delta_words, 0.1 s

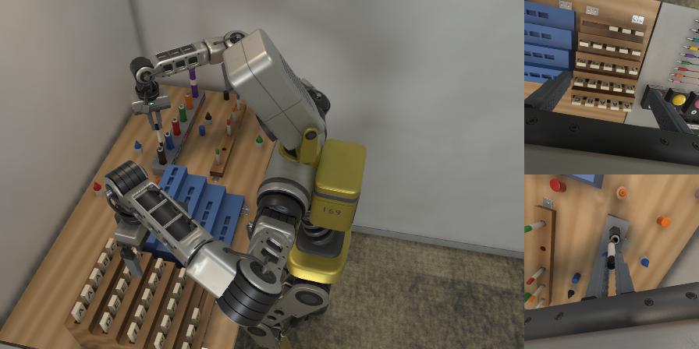R -339 951 1069, 1 100 0, -95 1 -32, 11. L -238 798 513, 0 100 0, -26 0 -97, 110. Base. Camera 1159, 0 74 67, 100 0 0

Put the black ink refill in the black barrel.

R left 6 down 1 near 1 tipaway 0 close 4 L right 0 B500500500
